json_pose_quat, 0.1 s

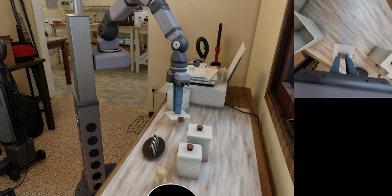R 218 -450 814, -6 -12 -99, -19 -97 13, 19. Camera -254 -1158 1232, 39 83 -40, 91 -42 0
{"arm": {"position": [0.218, -0.450, 0.814], "rotation": [0.065, 0.993, -0.098, -0.025], "gripper": 0.019}}

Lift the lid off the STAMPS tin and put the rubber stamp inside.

{"arm": {"position": [0.219, -0.450, 0.785], "rotation": [0.068, 0.993, -0.097, -0.023], "gripper": 0.000}}
